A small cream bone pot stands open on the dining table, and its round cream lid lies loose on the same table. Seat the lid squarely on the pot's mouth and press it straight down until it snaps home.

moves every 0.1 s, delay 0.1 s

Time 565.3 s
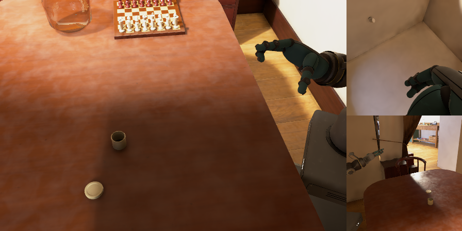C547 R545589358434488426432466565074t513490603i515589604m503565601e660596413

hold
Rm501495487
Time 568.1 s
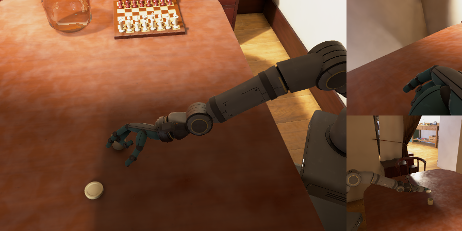C547 R465669372438548438430500571043t513502604i513577605m505536562e586615393

R483522494
hold
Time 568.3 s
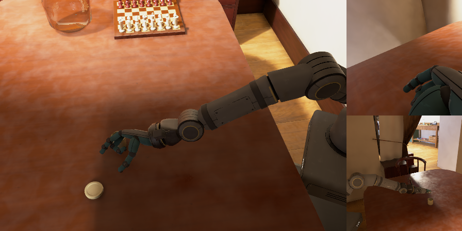C547 R461674371438548439430501572043t513502604i513577605m505536562e582621392

hold
hold
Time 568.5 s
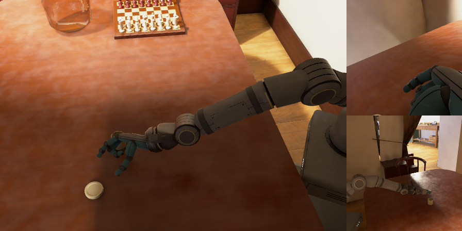C547 R460676370437548439430500572043t513502604i513577605m505536562e580624390

hold
hold
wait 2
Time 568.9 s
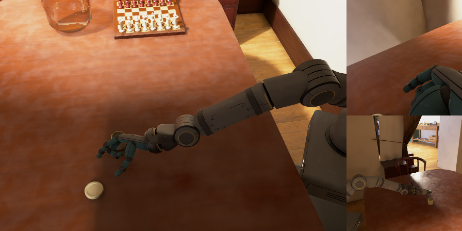C547 R460676370437548439430500572043t513502604i513577605m505536562e580625390

R500498502
hold
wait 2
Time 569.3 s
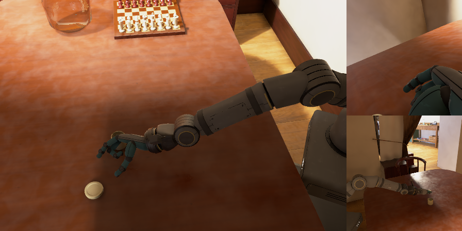C547 R460676370437548439430500572043t513502604i513577605m505536562e580625390

R500500499t500501500i500499500
R494504492t500503500i500496500
R487509483t500509501i500490501m500500499
